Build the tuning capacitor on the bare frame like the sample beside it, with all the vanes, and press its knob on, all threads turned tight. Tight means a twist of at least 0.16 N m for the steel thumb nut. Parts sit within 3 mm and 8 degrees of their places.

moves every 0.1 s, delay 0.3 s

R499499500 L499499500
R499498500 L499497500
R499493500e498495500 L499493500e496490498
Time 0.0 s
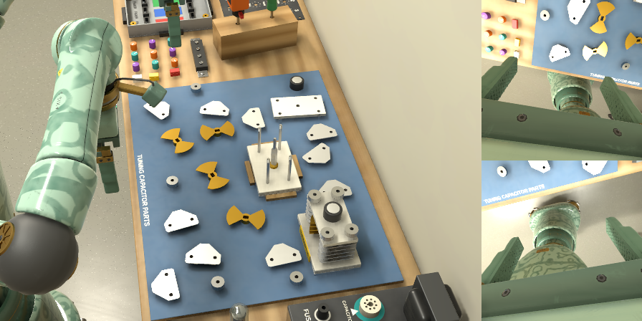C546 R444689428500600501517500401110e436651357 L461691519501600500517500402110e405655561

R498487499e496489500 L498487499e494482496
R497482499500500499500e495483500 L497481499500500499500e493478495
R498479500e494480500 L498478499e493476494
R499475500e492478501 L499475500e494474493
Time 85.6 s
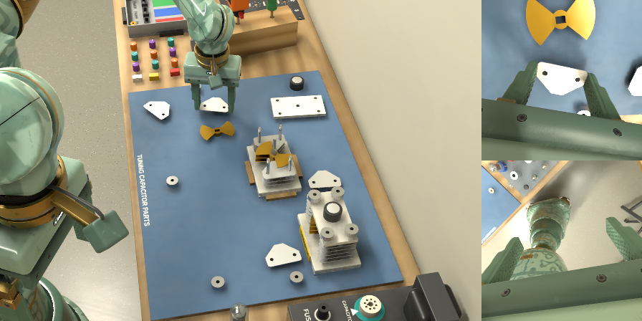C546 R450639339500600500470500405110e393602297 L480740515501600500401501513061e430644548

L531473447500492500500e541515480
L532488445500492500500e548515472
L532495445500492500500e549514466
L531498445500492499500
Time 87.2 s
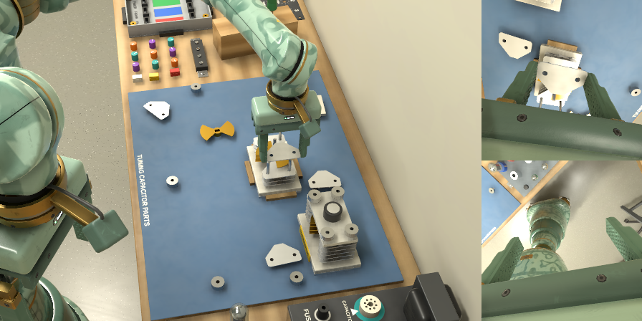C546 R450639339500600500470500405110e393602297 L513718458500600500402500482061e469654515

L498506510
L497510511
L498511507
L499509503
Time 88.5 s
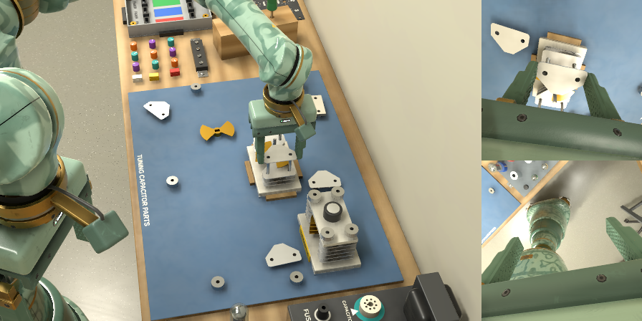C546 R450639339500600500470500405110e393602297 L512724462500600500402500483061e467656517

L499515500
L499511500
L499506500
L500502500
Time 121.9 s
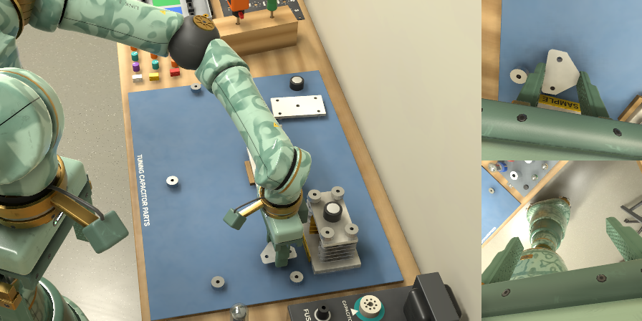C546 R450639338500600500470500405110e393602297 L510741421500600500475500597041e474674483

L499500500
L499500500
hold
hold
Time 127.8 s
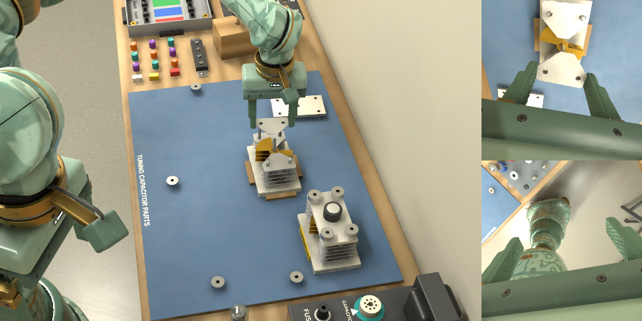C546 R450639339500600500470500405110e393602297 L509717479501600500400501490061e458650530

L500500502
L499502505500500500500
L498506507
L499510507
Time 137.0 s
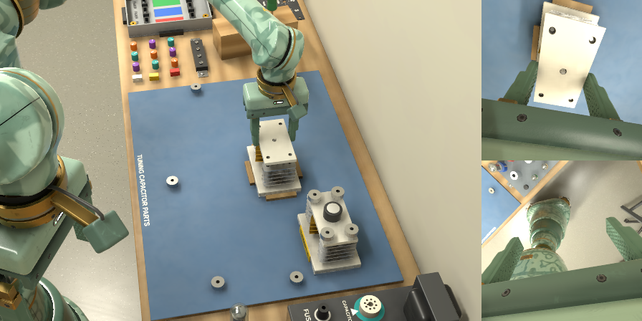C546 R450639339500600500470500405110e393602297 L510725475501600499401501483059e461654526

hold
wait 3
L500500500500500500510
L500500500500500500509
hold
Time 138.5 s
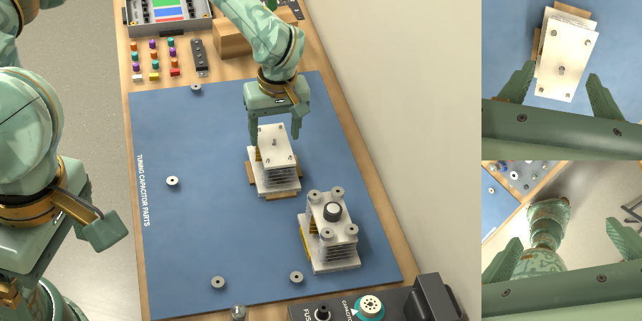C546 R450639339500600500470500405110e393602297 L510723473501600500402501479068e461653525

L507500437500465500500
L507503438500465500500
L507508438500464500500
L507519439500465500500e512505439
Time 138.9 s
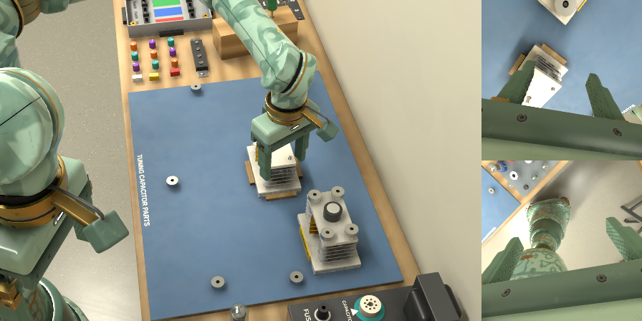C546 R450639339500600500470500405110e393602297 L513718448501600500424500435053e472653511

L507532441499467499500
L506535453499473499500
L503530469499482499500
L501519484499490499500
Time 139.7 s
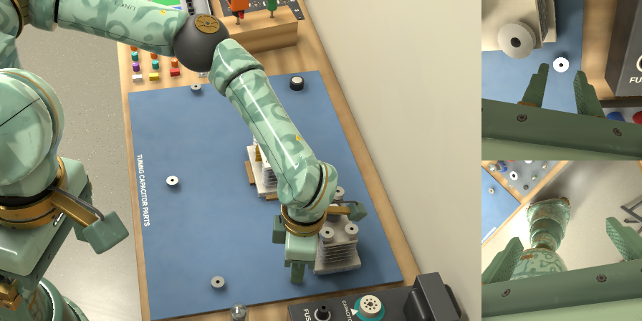C546 R450639338500600500470500405110e393602297 L518735408500600500491500400034e478661466

hold
hold
hold
L499503501
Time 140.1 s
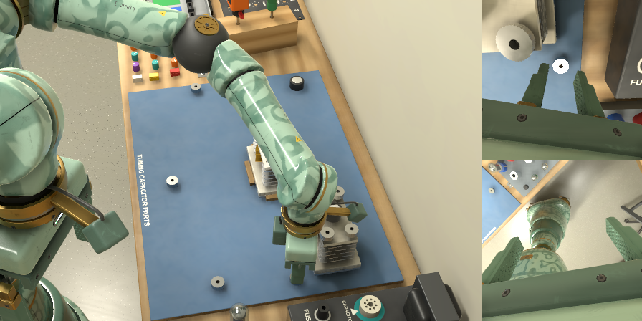C546 R450639338500600500470500405110e393602297 L518736409500600500491500400034e478661466

L499507501
L499512501
L500516501
L500514500
L499509500
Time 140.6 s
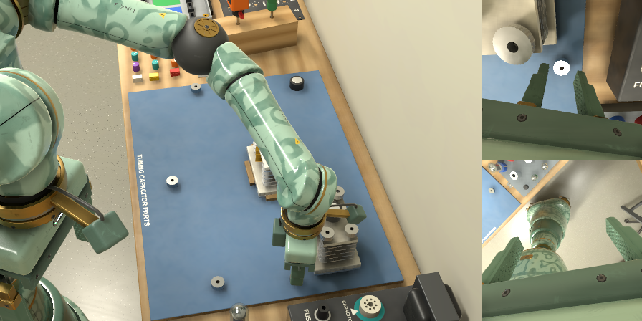C546 R450639338500600500470500405110e393602297 L518737409500600500491500400034e478662465

L499504500
L500501501500500500466
hold
hold
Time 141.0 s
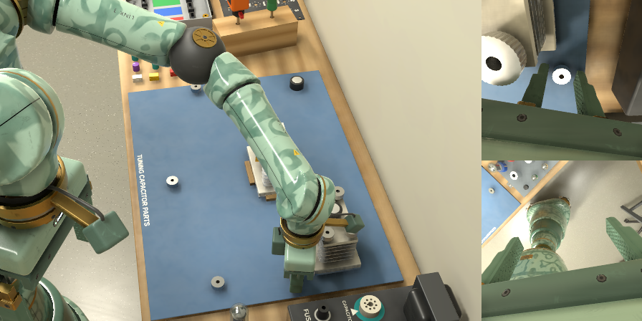C546 R450639338500600500470500405110e393602297 L518743409500600500491500400034e476665464

hold
L499498500
L499491500
L500482502500498500500
L500467510500493500500
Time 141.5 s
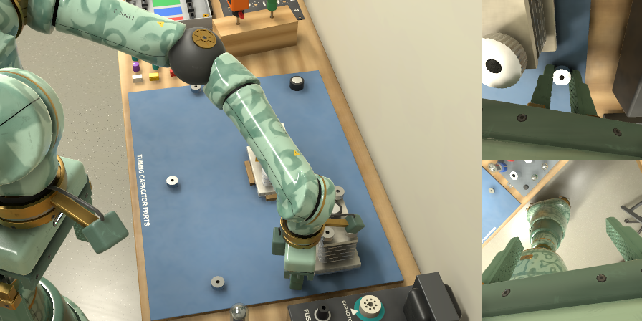C546 R450639338500600500470500405110e393602297 L518744409500600500491500400021e476666464

L500454521500485500500
L499453538500473500500e508466545
L499459553500462501500
L499474561500457501500
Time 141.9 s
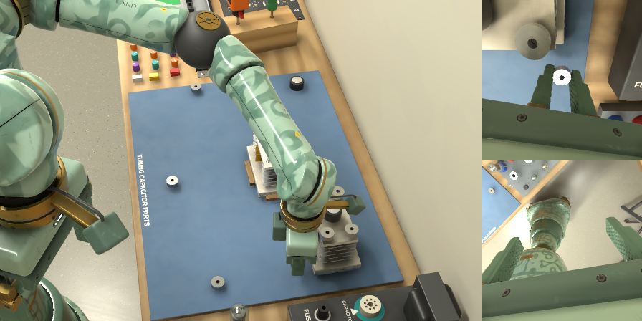C546 R450639338500600500470500405110e393602297 L518733412501600500499500400021e478661468

L500487563500455501500
L500495563500453501500
L499499563500454501500
L499500558501459501500
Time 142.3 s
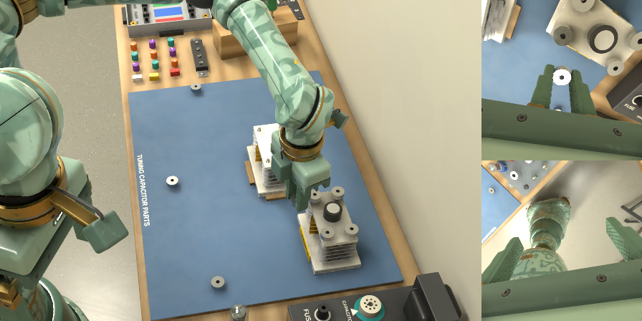C546 R450639339500600500470500405110e393602297 L518719432501600500546499411021e479648491

L499499549501465500500
L500500532500476500500
L500500516500488500500
L500500506
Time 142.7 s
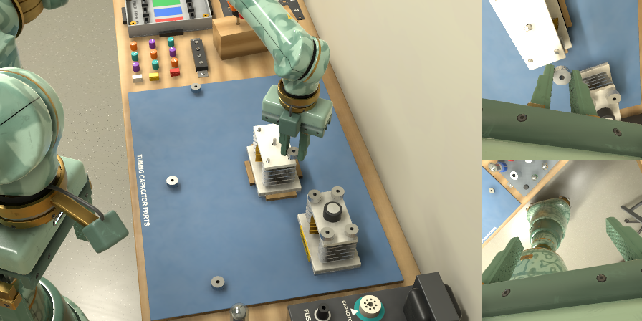C546 R450639339500600500470500405110e393602297 L518717461500600500594500466021e472644512

L499499501500499500500
hold
hold
L499501497
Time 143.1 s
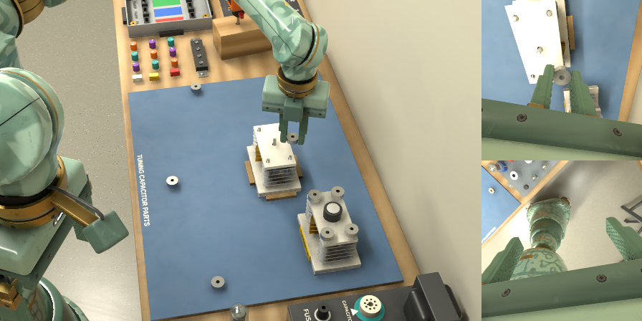C546 R450639338500600500470500405110e393602297 L518718468501600500598499483021e469644517

L499503493
L498506490
L498510490
L498510494
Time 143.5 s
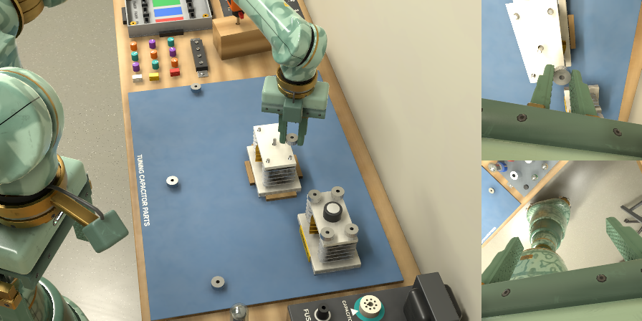C546 R450639339500600500470500405110e393602297 L518718467501600499599499483021e469644517

L499508498
L499505500
L500503500500502500500
L500501500500512500500
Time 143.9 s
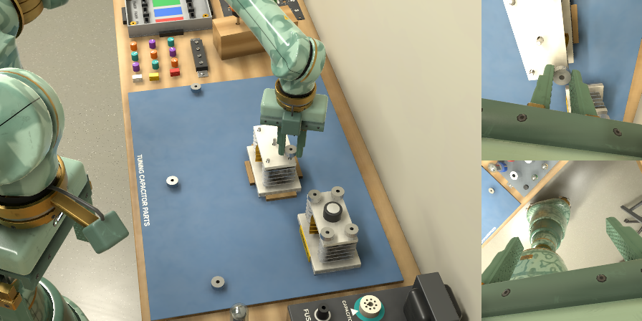C546 R450639338500600500470500405110e393602297 L517722464500600500599500483021e470645515

L499500500500525500500
L499500500500539500500
L499500500500551500500
L500500500500556500500
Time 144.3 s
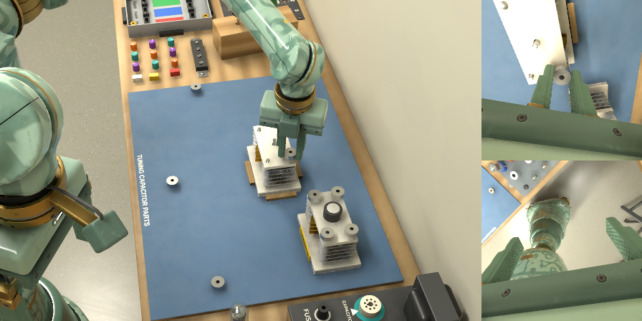C546 R450639339500600500470500405110e393602297 L517723464501600499595499470021e470646514

L500500500500556500500e500502500
L500500500500556500500
L500500500500557500500
L500500501500557500500
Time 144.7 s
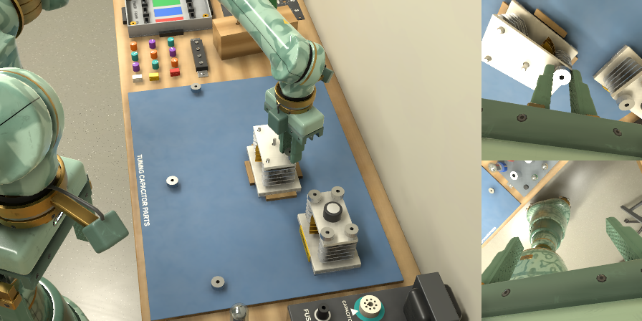C546 R450639339500600500470500405110e393602297 L517723464500600500548499412021e470649515

L500500501500556500500
L500500500500556500500
L500500500500557500500
L500500500500557500500
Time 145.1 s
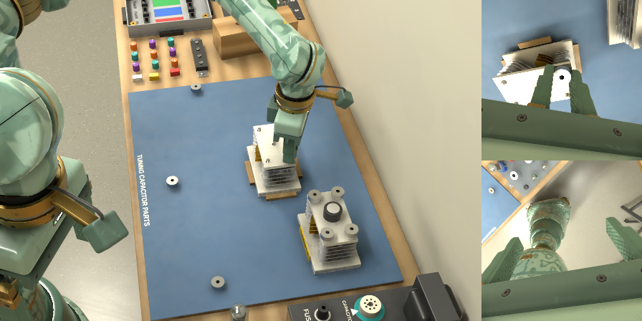C546 R450639338500600500470500405110e393602297 L517723464500600500463500407021e469651515

L500500500500556500500
L500500500500557500500e499503500
L500500500500557500500
L500500500500556500500
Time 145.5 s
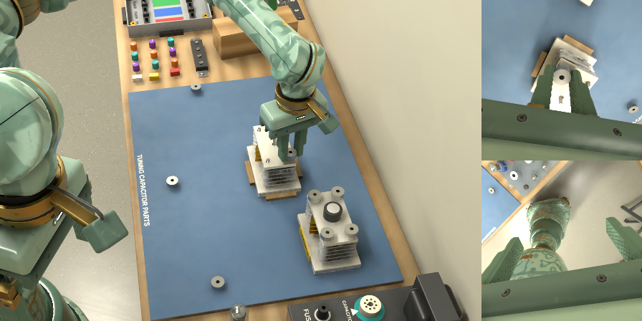C546 R450639339500600500470500405110e393602297 L517723464500600500406500467021e469653515

L500500500500557500500
L500500500500557500500
L500500500500557500500
L500500500500557500500
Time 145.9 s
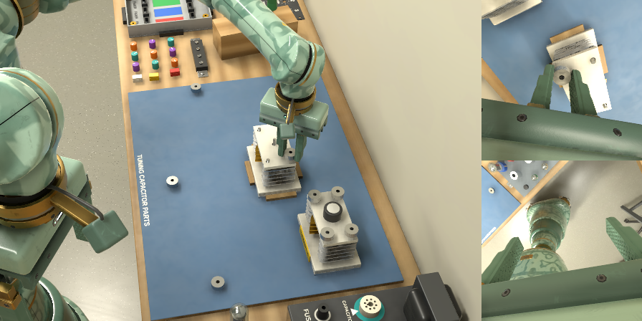C546 R450639339500600500470500405110e393602297 L517723464500600500409500541021e468655515

L500500500500556500500e499502500
L500500500500556500500
L500500500500557500500
L500500500500557500500
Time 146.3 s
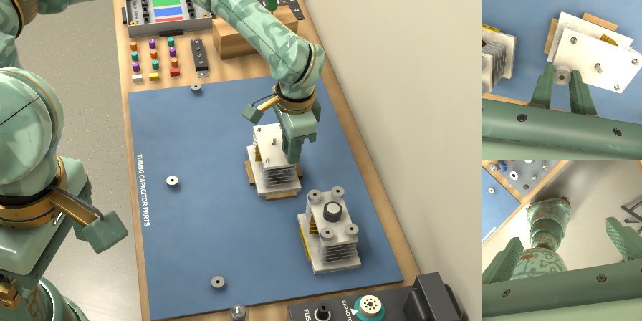C546 R450639339500600500470500405110e393602297 L517723464501600500484500599021e468658515

L500500500500554500500
L500500500500545500500
L500500500500532500500
L500500500500517500500
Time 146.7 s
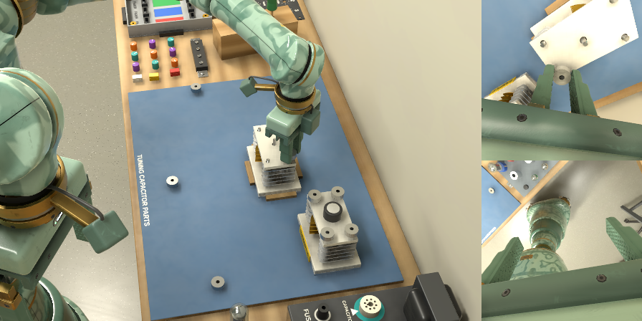C546 R450639339500600500470500405110e393601297 L517723464501600500556500583021e467660515

L500500500500506500500
hold
hold
L500500500500487500510
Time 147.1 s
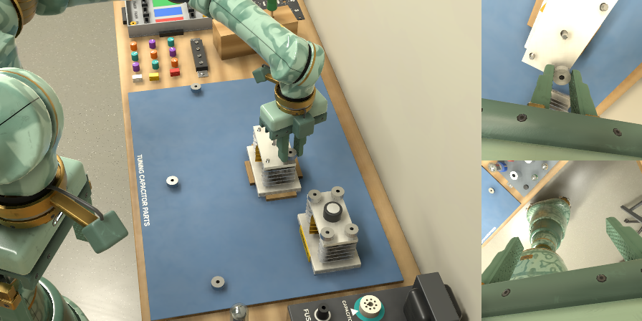C546 R450639339500600500470500405110e393601297 L517723464501600500589500546021e467661515

L500500500500473500507
L500500500500458500500
L499499500500447500500e502492501
L499499500500443500500
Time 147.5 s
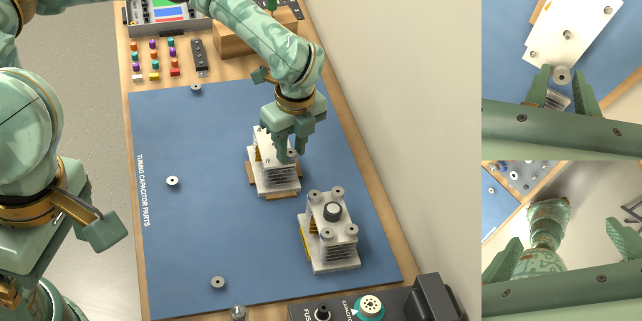C546 R450639339500600500470500405110e393601297 L517724464501600500582500557031e467661515

L500499500500442500500
L500500501500442500500
L499500501500441500500
L499499500500441500500
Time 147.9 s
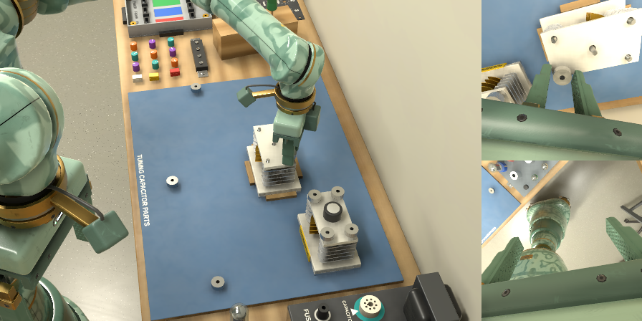C546 R450639338500600500470500405110e393602297 L517724463501600500528500596028e467659515

L499499500500442500500
L500499500500442500500
L500500500500442500500e502491500
L499500500500441500500
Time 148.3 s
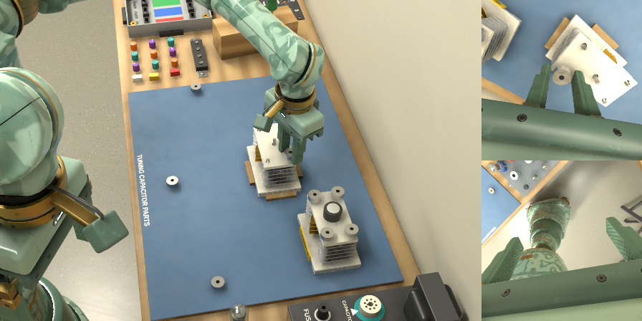C546 R450639339500600500470500405110e393602297 L517724464501600500434500575028e468657516

L500499500500441500500
L500499500500442500500
L499500500500442500500
L499500500500442500500
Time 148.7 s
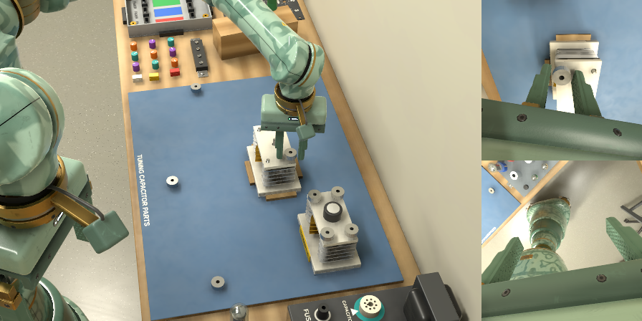C546 R450639338500600500470500405110e393602297 L517724464501600500400501495028e469654515

L500499500500442500500
L500499500500442500500
L499499500499441500500
L499499500499442500500
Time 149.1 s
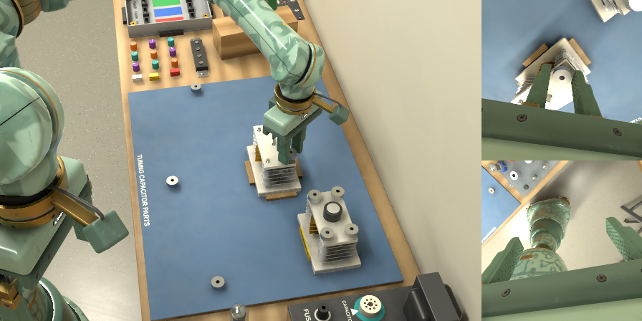C546 R450639339500600500470500405110e393602297 L517724464500600500441501419028e469652515

L499500500500442500500e502492499
L500500500500441500500
L500499500500443500500
L500499500500454500500
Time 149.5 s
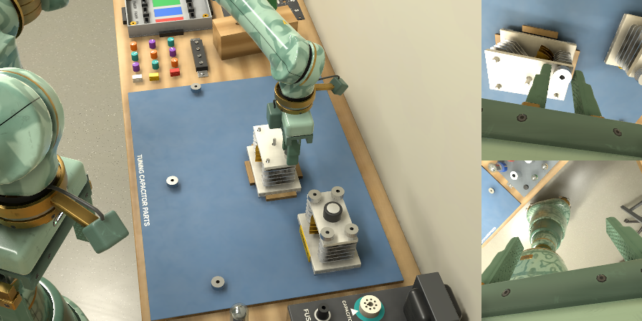C546 R450639339500600500470500405110e393602297 L517724464500600500526500404028e469650515

L499499500500469500488
L499500500500495500500
L500500500500520500500
L500500500500541500500
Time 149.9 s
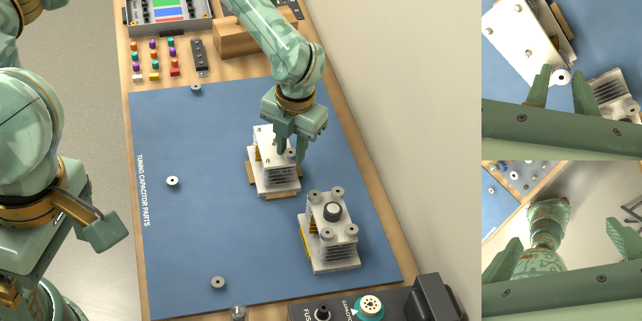C546 R450639339500600500470500405110e393602297 L517723463501600500586499448028e470647515

L500500500500553500493
L500500500500557500504
L500500500500558500500e499503500
L500500500500558500500
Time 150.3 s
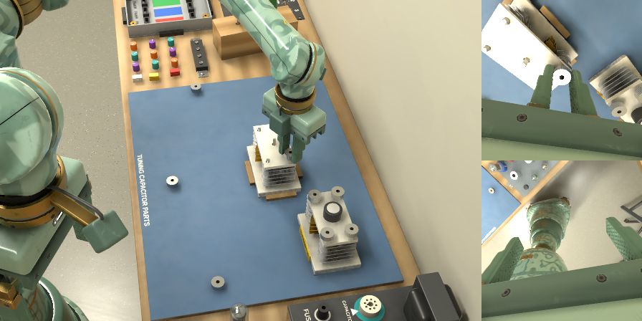C546 R450639339500600500470500405110e393602297 L517723464500600500560500420022e470648515

L500500500500558500500
L500500500500559500500
L500500500500559500500
L500500500500559500500
